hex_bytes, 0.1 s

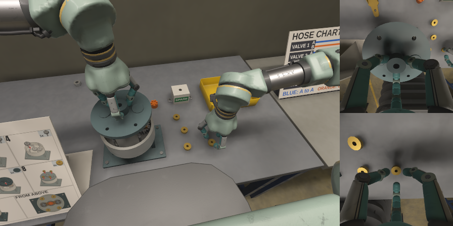R 157 520 291, 0 100 0, 93 0 -37, 35, tips 0 -25 147, 22 13 147, -22 13 147. L -134 342 285, 0 100 0, 76 0 65, 33, tips 0 25 145, 22 -12 146, -20 -12 146. Camera 570, 0 79 61, 100 0 0

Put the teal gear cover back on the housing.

800800800800800800C168008008008008008008008008007FD7FD81F800800800DED8008008007F47FF7F3800800800
